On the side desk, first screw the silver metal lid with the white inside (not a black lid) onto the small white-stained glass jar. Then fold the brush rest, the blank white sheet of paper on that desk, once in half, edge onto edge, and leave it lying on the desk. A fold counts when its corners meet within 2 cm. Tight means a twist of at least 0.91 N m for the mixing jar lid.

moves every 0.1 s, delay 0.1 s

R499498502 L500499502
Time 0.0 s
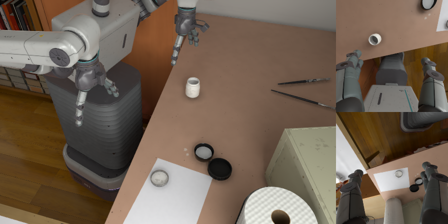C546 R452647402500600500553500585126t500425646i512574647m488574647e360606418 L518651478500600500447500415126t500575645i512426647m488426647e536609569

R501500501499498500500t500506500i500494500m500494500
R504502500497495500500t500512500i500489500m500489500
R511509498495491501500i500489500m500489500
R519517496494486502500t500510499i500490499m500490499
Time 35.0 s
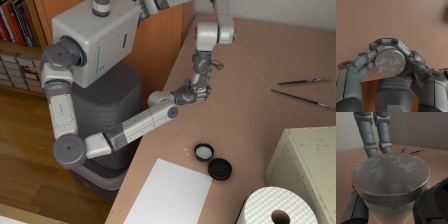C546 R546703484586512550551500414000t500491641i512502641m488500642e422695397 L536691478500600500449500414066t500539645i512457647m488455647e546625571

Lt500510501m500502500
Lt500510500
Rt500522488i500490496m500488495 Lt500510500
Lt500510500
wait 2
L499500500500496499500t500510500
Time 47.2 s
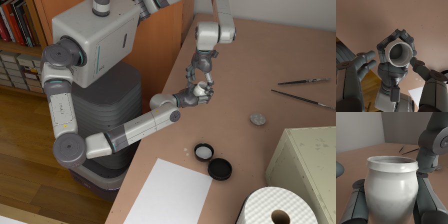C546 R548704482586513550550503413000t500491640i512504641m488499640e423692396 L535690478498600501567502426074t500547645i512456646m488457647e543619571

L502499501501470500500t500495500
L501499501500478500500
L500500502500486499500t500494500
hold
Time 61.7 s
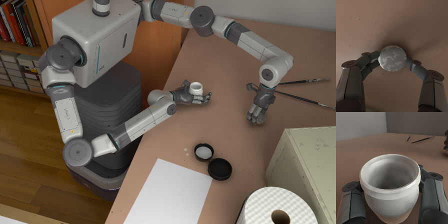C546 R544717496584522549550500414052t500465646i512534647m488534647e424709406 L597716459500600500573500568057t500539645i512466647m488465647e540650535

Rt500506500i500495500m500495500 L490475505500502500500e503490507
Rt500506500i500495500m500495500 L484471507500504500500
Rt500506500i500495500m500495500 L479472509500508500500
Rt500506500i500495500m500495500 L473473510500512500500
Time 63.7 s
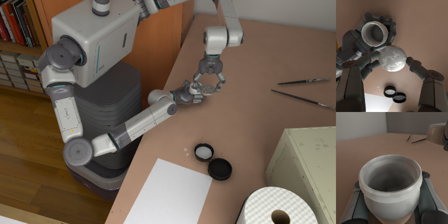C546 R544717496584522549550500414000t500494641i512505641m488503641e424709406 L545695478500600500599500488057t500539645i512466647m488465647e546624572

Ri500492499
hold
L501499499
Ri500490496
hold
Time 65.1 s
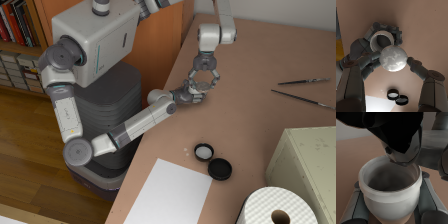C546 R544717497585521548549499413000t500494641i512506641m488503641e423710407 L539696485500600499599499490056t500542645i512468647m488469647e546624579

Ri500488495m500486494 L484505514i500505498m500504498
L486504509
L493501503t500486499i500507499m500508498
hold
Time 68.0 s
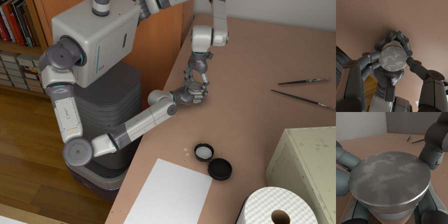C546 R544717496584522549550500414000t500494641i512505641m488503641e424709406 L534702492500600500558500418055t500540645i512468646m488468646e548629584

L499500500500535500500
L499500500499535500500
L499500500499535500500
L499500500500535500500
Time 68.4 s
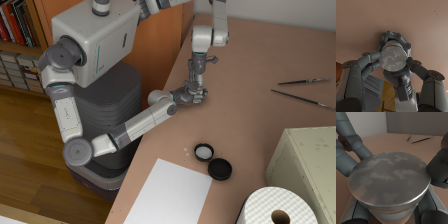C546 R544717496584522549550500414000t500494641i512505641m488503641e424709406 L534702492500600500513500401055t500539645i512468646m488468646e549631584

L499500500500530500500e501503497
L499500500500523500500
L499500500499517500500
L498500500500513500500
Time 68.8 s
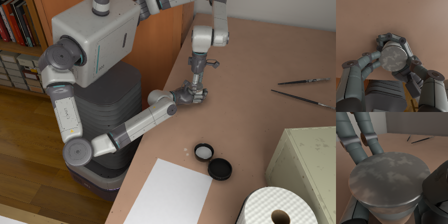C546 R544717496584522549550500413000t500494641i512505641m488503641e424709406 L534702492500600500472500404055t500540645i512468646m488468646e549633584

L498500500500510500500
L498500500500507500500
hold
hold
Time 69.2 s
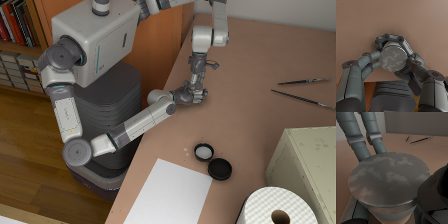C546 R544717496585522547549500413000t500494641i512505641m488503641e423710407 L534702491500600500461500408055t500540645i512468646m488468646e550633584

L498500500500504500500
L498500500500506500500
L498500500500508500500
L498500500500509500500
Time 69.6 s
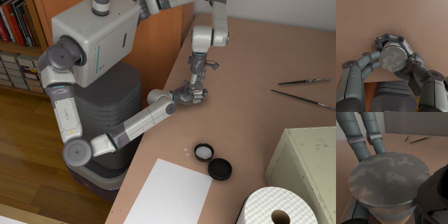C546 R544717496586522547548500412000t500494641i512505641m488503641e423711408 L534702491500600500459500409055t500540645i512468646m488468646e550633584

L498500501500509500500
L498500501
L498500501500506500500
hold
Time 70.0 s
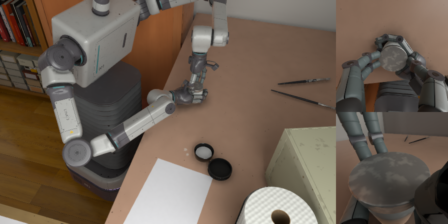C546 R544717496586522546547500412000t500494641i512505641m488503641e422712409 L535702491500600500455500411055t500540645i512468646m488468646e550634584

hold
Rt500518490i500492497m500490495 Lt500472493i500522494m500522494
Rt500506497i500497499m500497499 Lt500490499i500508499m500508499
Rt500499500i500501500m500501500 Lt500501500i500499500m500499500
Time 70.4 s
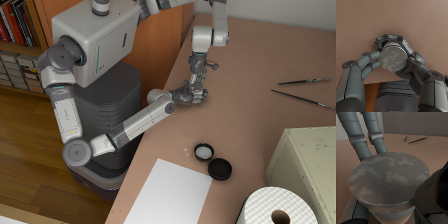C546 R544717496587522545546500411000t500493641i512505641m488503641e422713409 L535702491500600500454500411056t500540645i512467646m488468646e550634584

Rt500499500i500501500m500501500 Lt500501500
Rt500499499i500501500m500501500 Lt500502500i500499500m500498500
Rt500500499i500501500m500502500 Lt500502500i500499500m500498500
Rt500495500i500506501m500508501 Lt500506500i500494500m500493500
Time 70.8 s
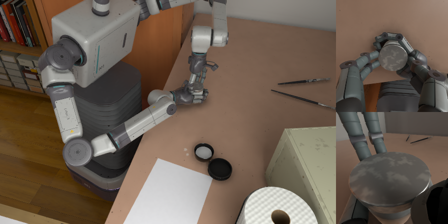C546 R544717496585522548550500413001t500489642i512509642m488506642e424709407 L534702492500600500451500413061t500542645i512464646m488465646e550634584

Rt500484502i500518503m500519503 Lt500507500i500489500m500487500
Rt500474503i500528504m500528504 Lt500505500i500489500m500486499
Rt500472502i500530503m500526503 Li500494500m500493500
Rt500478501i500524502m500523502 Lt500503500m500499500
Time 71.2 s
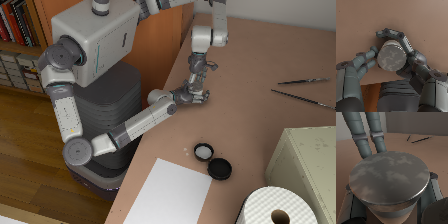C546 R544717497584522549550500414047t500467645i512533646m488530646e424709406 L534702492500600500451500413077t500546645i512453646m488452646e550634584

Rt500483501i500518501m500519501 Li500501500
Rt500486501i500514501m500517501 Lt500504500
Ri500508500m500511500
hold
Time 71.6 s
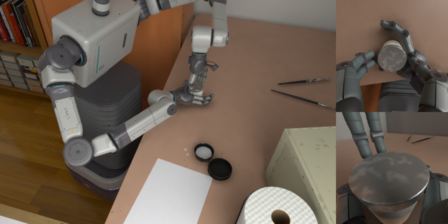C546 R544717497584522549550500414084t500449646i512551647m488549647e424709406 L534702492500600500450500413076t500547645i512454646m488454646e550634584

hold
Lt500504500
Rm500501500
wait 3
L499497500
L499495500
L499492500t500504501
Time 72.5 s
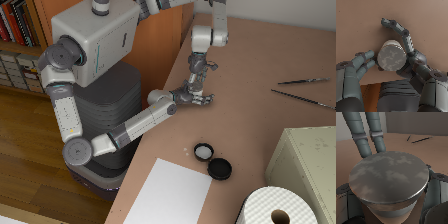C546 R544717497584522549550500414090t500446646i512553647m488553647e424709406 L534702492500600500450500413078t500548645i512454646m488454647e550634584

L499490500t500499500
L499488500t500497500
L499486501t500496500
L499484501
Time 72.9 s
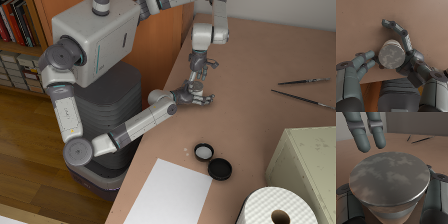C546 R544717497584522549550500414090t500446646i512553647m488553647e424709406 L534699491500600500450500413079t500550646i512454646m488454647e549633584

L499484501
L499484500
L500484500
L504482498
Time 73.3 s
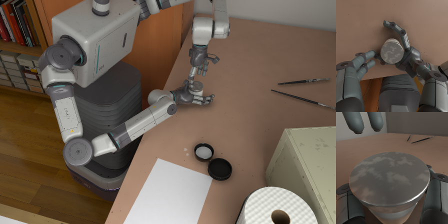C546 R544717497584522549550500414090t500446646i512553647m488553647e424709406 L534693492500600500450500413077t500548646i512454646m488454647e549631584

L508481496e498493497
L512480493
R498498500 L512480491
R495497498 L512481488499500500500
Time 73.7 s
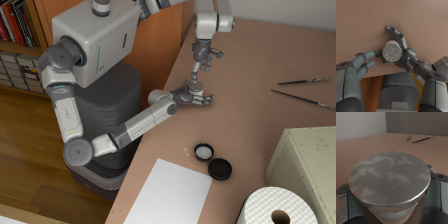C546 R544718497584522549550500414090t500446646i512553647m488553647e424709406 L538686490500600500450500413077t500548646i512454646m488454647e548628583

R491496496 L511482485497500501500
R484495492 L509485482495500501500
R477493488 L507487480493500502500
R471492484 L505490479491501502500
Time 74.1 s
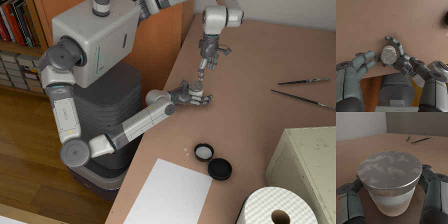C546 R541716495584522549550500413090t500446646i512553647m488553647e421708404 L543679484499600497451496413077t500548646i512454646m488454647e548627580

R467491482e470479481 L504492479491500503500
R467489481 L502494479491500503500
R468485481 L500495479490500503500
R474479478499499503500 L499497479490500503500
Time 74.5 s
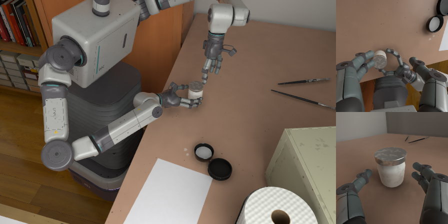C546 R529713487584522549550500413090t500446646i512553647m488553647e408701397 L544676474495599485451484415077t500548646i512454646m488454647e548629577

R481473475497499506500 L497499479490500503500
R488474473495499508500 L496499479491500503500
R490479473494499511500 L495501480491499504500e502508494
R492481470493500513500 L494501480491499504500
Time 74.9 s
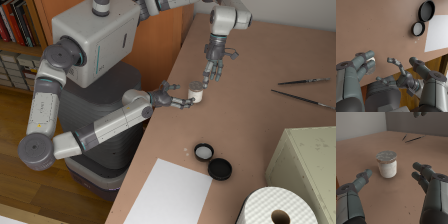C546 R520704477582530548551501414090t500446646i512553647m488553647e399684389 L544675465491595472451471418077t500548646i512454646m488454647e549632575

R492481465492500515500 L493502480491499504500
R492484461492501516500 L492503480492499504500
R492485457491502518500 L491504479492499504500
R493487456491503518500 L490505479492499504500
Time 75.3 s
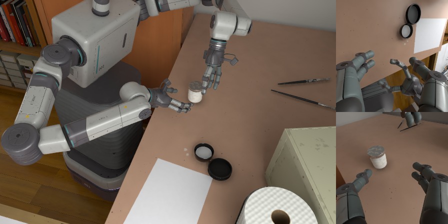C546 R517698462574551544550502413090t500446646i512553647m488553647e394671387 L541676456486591460455458421077t500548646i512454646m488454647e550635573

R494488455492504518500 L490505480492499505500
R495490452492505519500 L489505480493499505500
R496492451491506519500 L487506480493499504500
R496495449491508519500e516487498 L485506481494499504500
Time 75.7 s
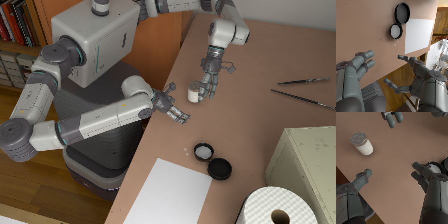C546 R514694442560573533544504410090t500446646i512553647m488553647e394666386 L537679447481585451459448425077t500548646i512454646m488454647e551640569

R497497447491509518500e517487499 L485507482494498504500e500509489
R498498444492511518500 L484507482495498504500
R499500444493511518500 L482507483495498504500
R500505443493513518500 L481509484496498504500
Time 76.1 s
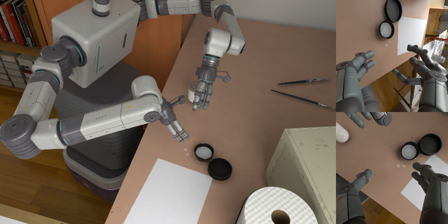C546 R512693416540590516530503405090t500446646i512553647m488553647e401660385 L530683437477579444464439429077t500548646i512454646m488454647e551644563

R501507444494513517500 L481509484496499504500
R503510443495514516500 L480509486496499503500
R504513445496514515500 L479509488497498503500
R505517450497513514500 L480506490498498502500
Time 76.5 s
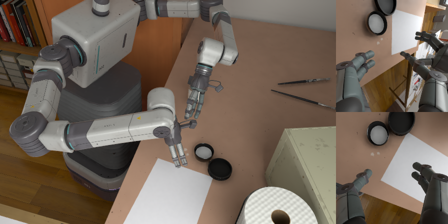C546 R512697395521598505514502401090t500446646i512553647m488553647e408658386 L523687431474575440468434432077t500548646i512454646m488454647e550647560

R507520455498512513500 L483506492
R509524463499511510500 L487504495499500501500
R510525473499508507500 L492502498499500501500
R508522485499504504500
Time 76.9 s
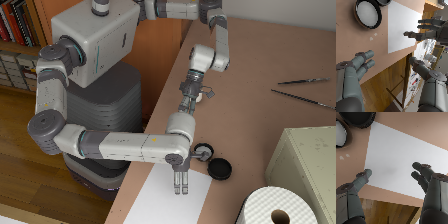C546 R515705376504600501497502400090t500446646i512553647m488553647e420658388 L517690427474574438471432432077t500548646i512454646m488454647e549648556

R506515494 L498498501
R503507499
hold
hold
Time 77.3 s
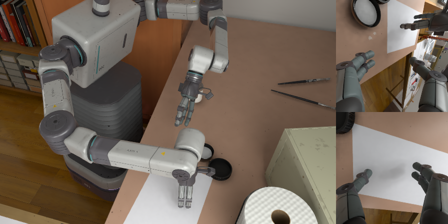C546 R518713371500600501493501400090t500446646i512553647m488553647e425660389 L516690426473573437471432433077t500547646i512454646m488454647e549648556

hold
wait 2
L499498502
L499498503
hold
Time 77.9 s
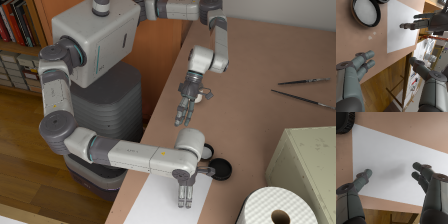C546 R518713371500600501493501400090t500446646i512553647m488553647e425661389 L515690426473573437471432433077t500547646i512454646m488454647e549648556

hold
R500498501
hold
R500500501 Lt500496500i500506500m500506500
R499503501500501500500 Lt500490500i500512500m500511500
R498509501 Lt500490500i500513500m500512500
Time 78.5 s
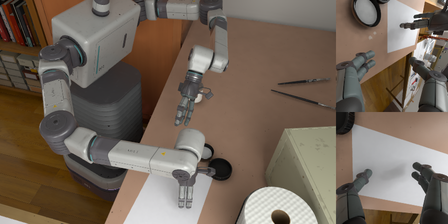C546 R518713371500600501493501400090t500446646i512553647m488553647e425661389 L515690427473573437471432433073t500546646i512457646m488456647e549648556

R497513500499501500500 Lt500490500i500512500m500512500
R498513500 Lt500488500i500512500m500512500
R499509501 Lt500488500i500512500m500512500
R495505502 Lt500488500i500512500m500512500
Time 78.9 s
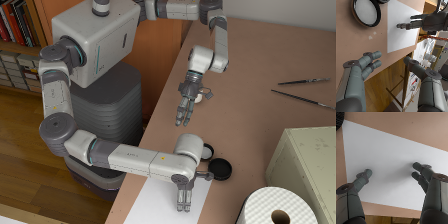C546 R517719371500600500492500400090t500446646i512553647m488553647e425662389 L515690426473573437471432433045t500532646i512471646m488470647e549648556

R487502504500501500500e490499497 Lt500487499i500511500m500512500
R475502506500503500500 L500499501t500487500i500510500m500511500
R464502509500504500500 Lt500491497i500506498m500506498
R458503510500505500500 Lt500499500i500501500m500502500
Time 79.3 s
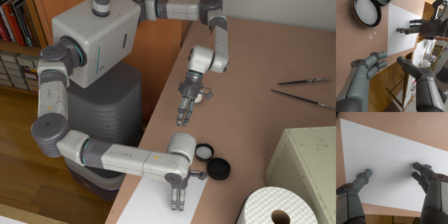C546 R511719372501600500489500401090t500446646i512553647m488553646e419662388 L516690427473573437471432433017t500517646i512484646m488484647e549649556

R457503511500505501500t500499499 Lt500498500i500501500m500502500
R461503516501506501500 Lt500487495i500509497m500510497
R468503524501509501500 Lt500500501i500501501m500501501
R478502533501511501500 Lt500496499i500503499m500504499
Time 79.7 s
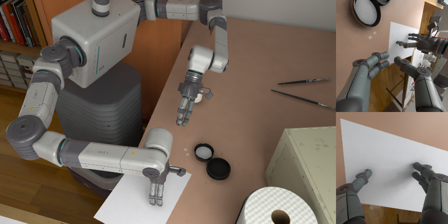C546 R495719377501600499481500402092t500446645i512554646m488554646e403662385 L515690426473573437471432433004t500510643i512489645m488489645e549649556

R491502538501512501500 Lt500490496i500509497m500509497
R500502538501512500500t500500501m500498501 Lt500503501i500499501m500498501
R503502532501510500500i500498501m500497501
R502500522501507500500 L499499501t500509504
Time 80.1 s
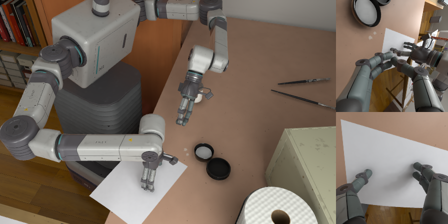C546 R492719391501600499466500406091t500447645i512554646m488555646e398663385 L516690426473573437471432433000t500508643i512492645m488492645e549649556

R500497512i500499500 L499500500
R499493505m500498500 L498502498e498500496
R498487501t500504500i500497500m500497500 L497504497
R492480497501501499500t500500499i500501500m500500499 L495506496
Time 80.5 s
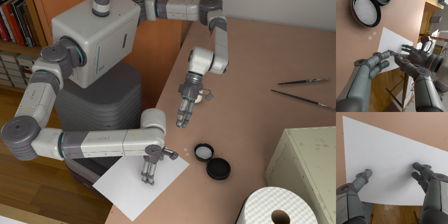C546 R493718395501600500462500408090t500446646i512553647m488553647e399663385 L515691425473573437471432433010t500514646i512488646m488487647e549649555

R483475492502502498500t500499500i500501500m500501500 L495511494
R474473487505503497500t500498500i500501500m500501500 L495512491
R466476482508504495500 L494514489
R460482479510505493500 L492516488
